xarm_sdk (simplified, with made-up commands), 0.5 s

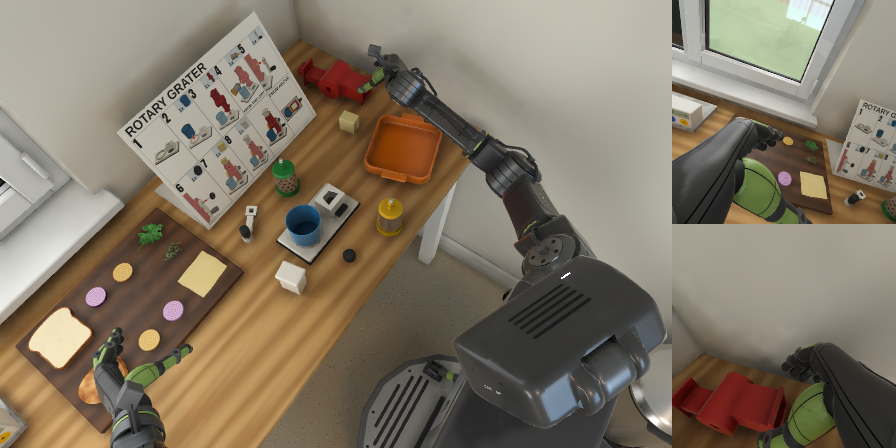R 615 -584 87, 70 2 -72, 4 -100 0, 80, tips 15 -1 125, 21 94 125, 4 95 125, -12 96 122, -28 96 107. L 530 219 266, 29 -75 -59, -93 -37 1, 96, tips 15 12 123, 21 -106 124, 4 -106 125, -13 -107 122, -28 -104 102. Base. Camera 147 186 1003, 30 -36 -88, -83 -55 -6
right.set_servo_cartesian([615.1, -583.8, 86.6, 179.7, -44.2, 2.4])
right.set_gripper_position(712)
right.move_thumb(15.1, -1.1, 124.5)
right.move_index(21.1, 94.2, 125.4)
right.move_middle(4.4, 94.6, 125.3)
right.move_ring(-12.0, 95.8, 121.8)
right.move_little(-27.9, 95.5, 106.8)
left.set_servo_cartesian([530.1, 218.8, 266.4, 179.1, -54.0, -67.6])
left.set_gripper_position(850)
left.move_thumb(15.0, 12.0, 123.1)
left.move_index(21.1, -105.7, 124.2)
left.move_middle(4.0, -106.2, 125.3)
left.move_ring(-12.6, -106.9, 121.5)
left.move_little(-28.2, -104.4, 102.2)
base.move(0.0, 0.0, 0.0)

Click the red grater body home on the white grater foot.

right.set_servo_cartesian([653.2, -581.0, 51.2, 179.7, -44.1, 2.8])
right.set_gripper_position(714)
right.move_thumb(14.5, -1.7, 124.5)
right.move_index(21.2, 94.0, 125.5)
right.move_middle(4.4, 94.4, 125.3)
right.move_ring(-12.1, 96.5, 121.8)
right.move_little(-27.8, 95.5, 106.9)
left.set_servo_cartesian([530.2, 218.7, 266.4, 179.2, -54.0, -67.7])
